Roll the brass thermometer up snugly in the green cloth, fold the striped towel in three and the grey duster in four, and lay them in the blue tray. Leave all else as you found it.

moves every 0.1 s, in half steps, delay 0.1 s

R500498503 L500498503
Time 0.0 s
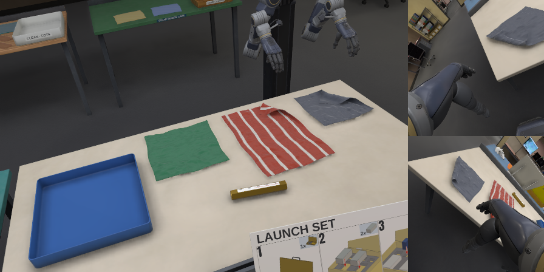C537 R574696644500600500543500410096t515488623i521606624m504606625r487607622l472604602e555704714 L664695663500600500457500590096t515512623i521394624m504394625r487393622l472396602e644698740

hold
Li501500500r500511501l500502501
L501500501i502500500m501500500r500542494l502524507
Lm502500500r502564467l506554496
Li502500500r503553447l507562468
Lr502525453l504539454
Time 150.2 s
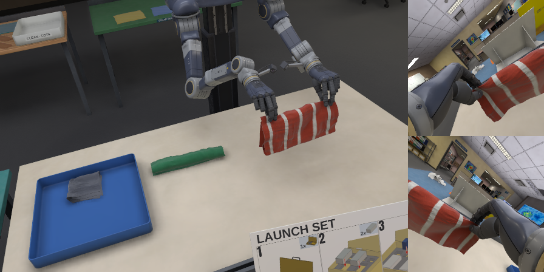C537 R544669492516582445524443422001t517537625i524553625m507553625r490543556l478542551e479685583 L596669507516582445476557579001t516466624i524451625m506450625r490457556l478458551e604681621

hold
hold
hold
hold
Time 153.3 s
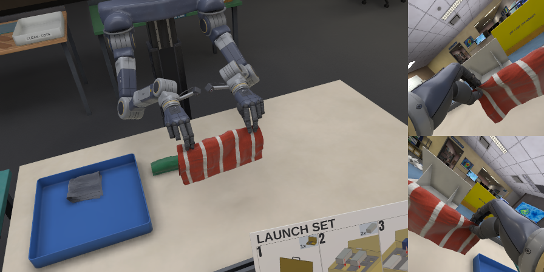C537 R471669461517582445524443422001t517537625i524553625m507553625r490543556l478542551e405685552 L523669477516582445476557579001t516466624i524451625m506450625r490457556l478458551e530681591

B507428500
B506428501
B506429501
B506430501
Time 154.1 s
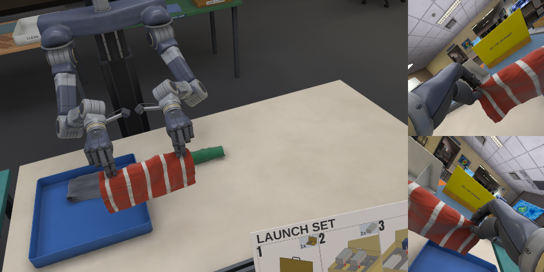C537 R413669437517582445524443422001t517537625i524553625m507553625r490543556l478542551e347685528 L465669453517582445476557579001t516466624i524451625m506450625r490457556l478458551e472681566

B505443500
B505447501
B504450501
B503455500
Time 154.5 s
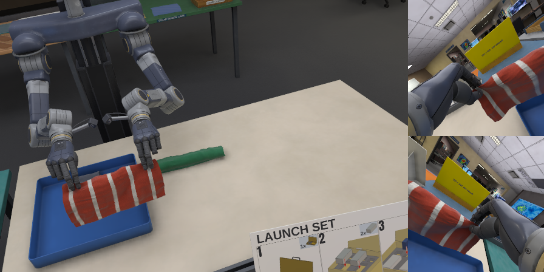C537 R389669427517582445524443422001t517537625i524553625m507553625r490543556l478542551e323685518 L441669443517582445476557579001t516466624i524451625m506450625r490457556l478458551e448681556

B503460500
B503465500
B503470500
B503476500
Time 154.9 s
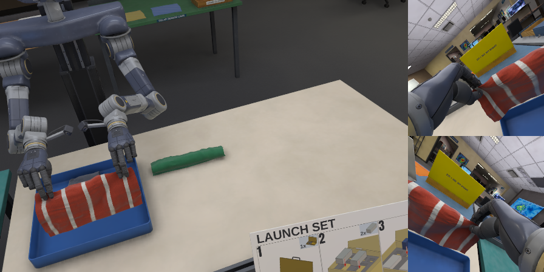C537 R372669420517582445524443422001t517537625i524553625m507553625r490543556l478542551e306685511 L424669436517582445476557579001t516466624i524451625m506450625r490457556l478458551e431681550

B502482500
B501487500
B500493500
hold
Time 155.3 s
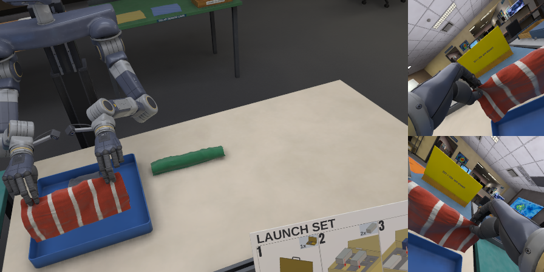C537 R364669416517582445524443422001t517537625i524553625m507553625r490543556l478542551e298685508 L416669432517582446476557579001t516466624i524451625m506450625r490457556l478458551e423681546

hold
hold
hold
hold
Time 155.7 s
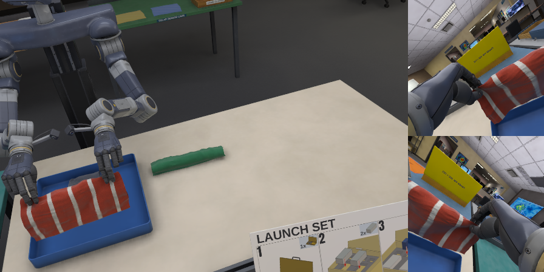C537 R364669416517582445524443422001t517537625i524553625m507553625r490543556l478542551e298685507 L416669432517582445476557578001t516466624i524451625m506450625r490457556l478458551e423681546

hold
hold
hold
hold
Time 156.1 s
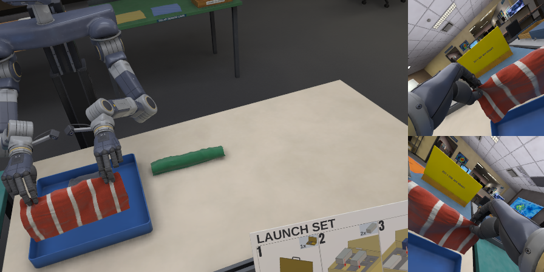C537 R364669416517582445524443422001t517537625i524553625m507553625r490543556l478542551e298685507 L416669432517582445476557579001t516466624i524451625m506450625r490457556l478458551e423681546

hold
hold
hold
R498532504 L498532504
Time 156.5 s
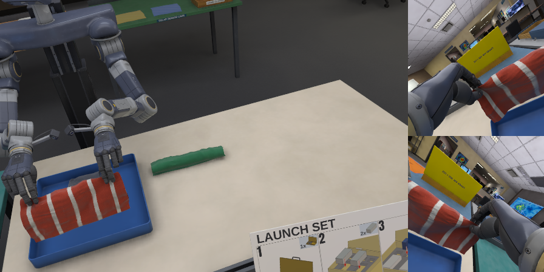C537 R364669416517582445524443422001t517537625i524553625m507553625r490543556l478542551e298685507 L416669432517582445476557579001t516466624i524451625m506450625r490457556l478458551e423681546

R497568506 L497568506
R494592505 L495592507
R494598508 L494598511500498500500
R491596522500498500500 L490596525
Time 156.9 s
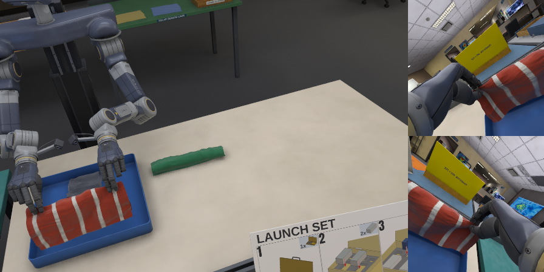C537 R364682417517582445524443422001t517537625i524553625m507553625r490543556l478542551e297690513 L416682433517582445476557579001t516466624i524451625m506450625r490457556l478458551e420687551

R484584542 L484584542
R476560568 L479560568e479546568
R471540589 L471538589e474548581
R471536595 L471536595e461546588
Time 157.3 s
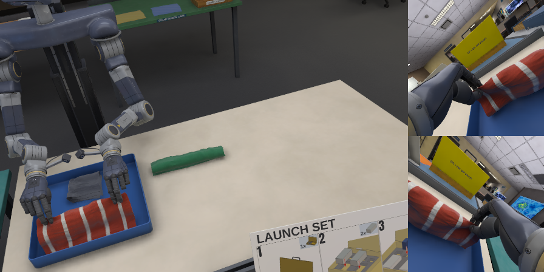C537 R360700425517582445525443422001t517537625i524553625m507553625r490543556l478542551e293700527 L412700442517582446475557578001t516466624i524451625m506450625r490457556l478458551e415698564

R471546589 L472546591e449540593
R474560578 L475560580e442530591
R477568567 L477568567
R484560550 L482562549
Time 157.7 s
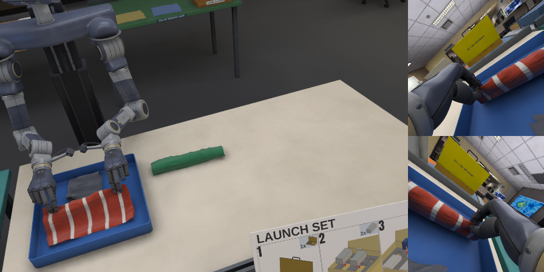C537 R354710445517582445525442422001t517537625i524553625m507553625r490543556l478542551e289708550 L406710461517582445475557578001t516466624i524451625m506450625r490457556l478458551e404707584

R490546534 L489546532
R495526515 L495526515
R498508504 L500508506
hold
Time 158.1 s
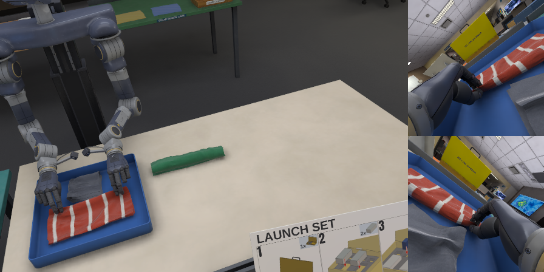C537 R352721453517582445525443422001t517537625i524553625m507553625r490543556l478542551e288709562 L403721469517582445475557578001t516466624i524451625m506450625r490457556l478458551e395708594

hold
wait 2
L501498501
R500496500
L501496501
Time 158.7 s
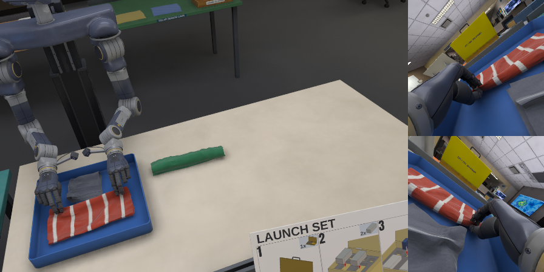C537 R352721453517582445525443422001t517537625i524553625m507553625r490543556l478542551e288709561 L404721469517582446475557578001t516466624i524451625m506450625r490457556l478458551e395708594

hold
hold
hold
R498498504t500513495i499495498m499495497r500500501 L500498503t500486496i498505498m500505497r500500501
R498496504t499504498i500503500m499503499r500499504l501498502 L498496504t500495498i499496500m500496499r500500503l500500502
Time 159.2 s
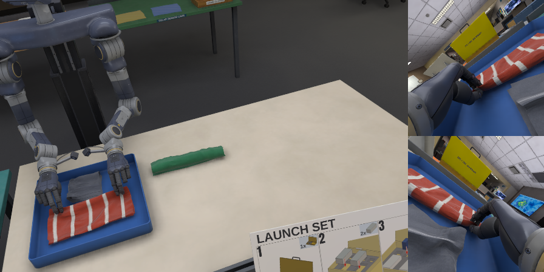C537 R352720452517582445525443422001t517537625i524553625m507553625r490543556l478542551e288709561 L404721469517582446475557578001t516466624i524451625m506450625r490457556l478458551e395708594

R497494506t498493499i500511500m500512500r500498508l501498506 L498494504t499504500i500487501m500486500r500502507l501502504
R497494506t498489500i500514500m500514500r500499506l501498507 L498494504t499508500i500484500m500484500r500503508l501503507
R498494504t499488501i500512500m500512501 L498494507t499510501i500486499m500485500l501502506
R497494506503500500500i500506500m500506500r500500502l500499503 L498494507t500506500i500492499m500493500r500501504
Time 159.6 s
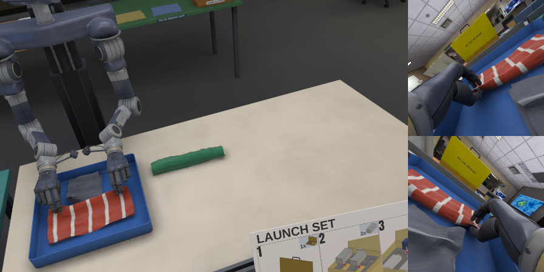C537 R352720453517582445525443422019t515530624i524564625m506564625r490541563l479539557e288709562 L404720470517582446475557578018t515470624i524438626m507437625r490460563l479461556e395708595

R495494513514500503500t500498500r500500502l500500502 L498494513513498505500t500502500i500497500
R494494520527500508500 L495496521527498508500l500500501
R495492521532500511500m500499500r500500501 L492492521534500510500m500501500
R496484520534500510500r500499501 L492484518535502511500
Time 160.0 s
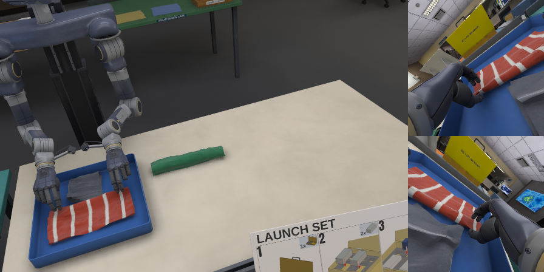C537 R350719456514589457527455415026t515526624i524568625m506568625r490541565l478539560e288709560 L403719473514589457472545585027t515474624i524433625m506432625r490460566l478461559e396708593

R498456513535500511500 L494456511535502511500
R497430506535500511500 L497430506535500511500
R499422501532500511500e515466377 L499422501534500510500
R500428500528500510500e517460389 L500428500529500508500
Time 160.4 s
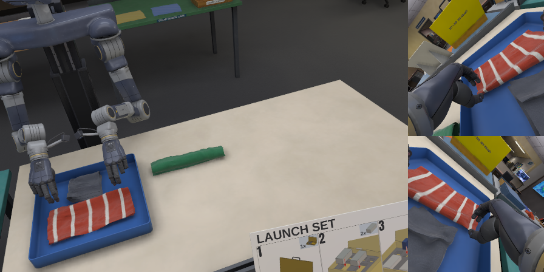C537 R350708459506598481529480406026t515526624i524568625m506567625r490540566l478539560e290706543 L402709476506598481470520593026t515474624i524433625m506433625r490460566l478461559e408705578

R499456501517500506500e513470434 L500456503517500506500
L500484503
R498498504
hold
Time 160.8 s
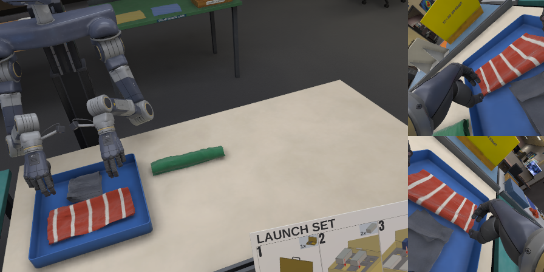C537 R350701460502600491530491405026t515526624i524568625m506567625r490540566l478539560e292700528 L402701476502600492470509595026t515474624i524433625m506433625r490460566l478461559e414699565

hold
R500500500
hold
R501500501 L500500503
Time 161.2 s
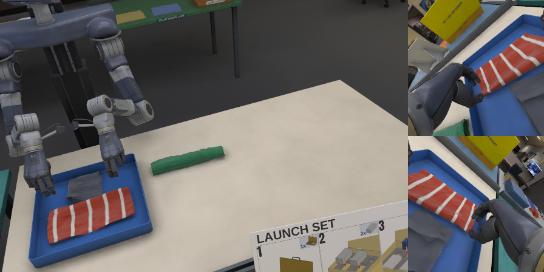C537 R350701460502600491530491405026t515526624i524568625m506567625r490540566l478539560e292700528 L402701476502600492470509595026t515474624i524433625m506433625r490460566l478461559e414699565

hold
L499500501
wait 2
R504498528509496495500t500491500i500509500m500510500 L481498518504508507500t500509500i500491500m500491500
R512498557517494489500t500484500i500516500m500516500 L460498534509518516500t500516500i500484500m500484500
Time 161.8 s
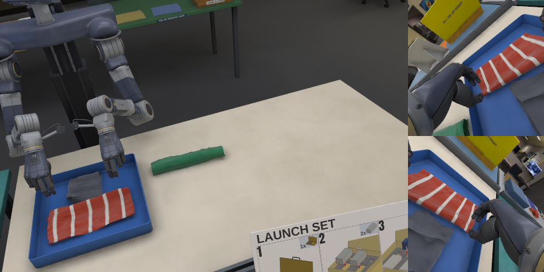C537 R350701460502600491530491405026t515526624i524568625m506567625r490540566l478539560e292700528 L402701476502600492470509595026t515474624i524433625m506433625r490460566l478461559e414699565

R514498569519492488500i500514500m500515500 L453498538509522519500e502504509
R513498561517492489500 L458496534508520520500
R507498537510496493500 L474498522
L491498508503504503500
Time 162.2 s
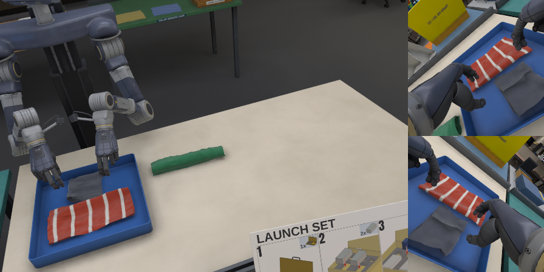C537 R353701473511599505535500406056t515511624i524583625m506583625r490540566l478539560e293702531 L392701483488599498483500599056t515489624i524417625m506418625r490460566l478461559e414700567

R500500503
hold
hold
hold
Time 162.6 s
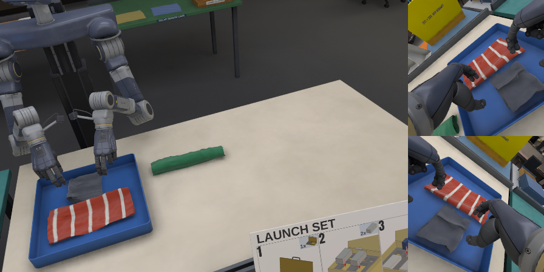C537 R354701474512599506535501406058t515510624i524583625m506583625r490540566l478539560e293702532 L391701484487599500485498599058t515490624i524417625m506417625r490460566l478461559e414700567

R500498503
L497498503
R500498503
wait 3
R499498501 B500505500
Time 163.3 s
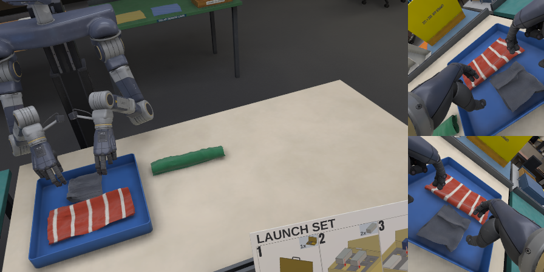C537 R354701475512599506535501406058t515510624i524583625m506583625r490540566l478539560e293702532 L391701484487599500485498599058t515490624i524417625m506417625r490460566l478461559e414700567

B500514500
B500525500
B500534500
B500542500
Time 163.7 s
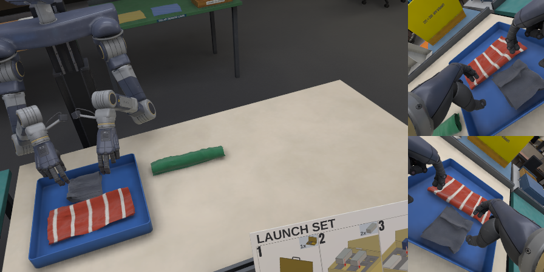C537 R358701476512599506535501406058t515510624i524583625m506583625r490540566l478539560e298702533 L395701486488599500485498599058t515490624i524417625m506417625r490460566l478461559e419700569

B500550500
B500556500
B500560500
B500564500
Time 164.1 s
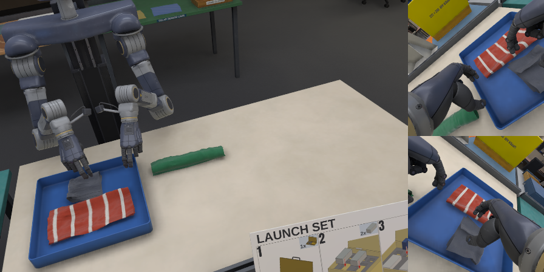C537 R379701483512599506535501406058t515510624i524583625m506583625r490540566l478539560e319702540 L416701493487599500485498599058t515490624i524417625m506417625r490460566l478461559e440700575

B500567500
B501567500
B501566500
B500563500
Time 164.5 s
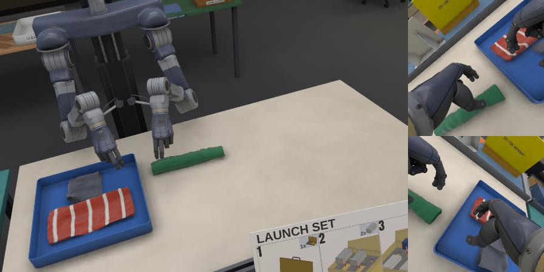C537 R407701492512599506535501406058t515510624i524583625m506583625r490540566l478539560e346702549 L444701502487599500485498599058t515490624i524417625m506417625r490460566l478461559e467700584

B500560500
L497498503 B500554500
B500548500
B500540500
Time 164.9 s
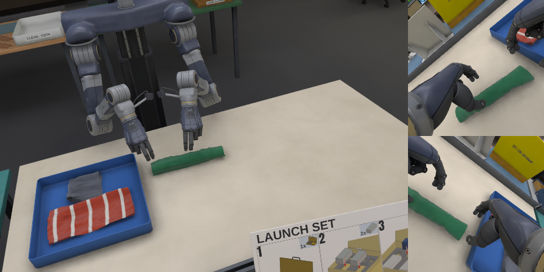C537 R433701500512599506535501406058t515510624i524583625m506583625r490540566l478539560e372702557 L470701510487599500485498599058t515490624i524417625m506417625r490460566l478461559e493700592

B500532500
L494498500500500500500 B500523500
B500513500
hold
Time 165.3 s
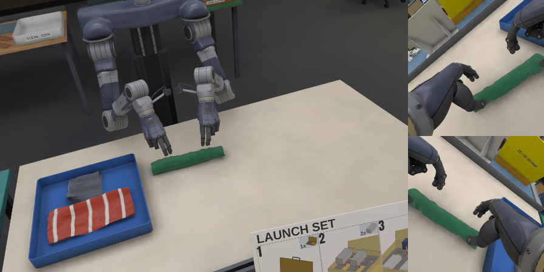C537 R447701504511599506535501406058t515510624i524583625m506583625r490540566l478539560e386702562 L484701514486599500485498599058t515490624i524417625m506417625r490460566l478461559e507700596

hold
R494530497 L493528498 B500500500
R497560497 L497560497500498500500
R499578499500498500500 L501578499
